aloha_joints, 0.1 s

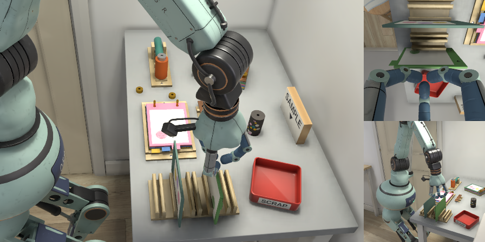R joints 29 10 114 12 42 -96, 383 -197 941, 11 1 -99, 51 86 6, 9, tips 0 -12 132, 11 6 133, -10 6 132. Torso joints 213. Base. Camera 199 -667 1558, 15 68 -72, 99 -14 7
[0.501, 0.179, 1.982, 0.211, 0.739, -1.677, 0.06, 0.000, -0.012, 0.132, 0.011, 0.006, 0.133, -0.010, 0.006, 0.132, 0.213, 0.000, 0.000, 0.000]

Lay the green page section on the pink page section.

[0.524, 0.187, 1.989, 0.238, 0.708, -1.723, 0.06, 0.000, -0.012, 0.132, 0.011, 0.006, 0.133, -0.010, 0.006, 0.132, 0.213, 0.000, 0.000, 0.000]
